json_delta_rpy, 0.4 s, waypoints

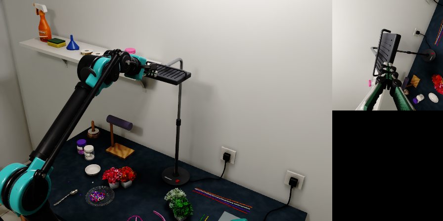R 753 5 702, 88 4 -47, -47 -2 -88, 0. Camera -248 -692 1205, 74 47 -48, 54 -84 3

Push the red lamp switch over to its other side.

{"arm": {"position": {"x": -33.5, "y": 0.1, "z": -71.8}, "rotation": {"roll": -0.1, "pitch": 5.1, "yaw": -0.4}}}
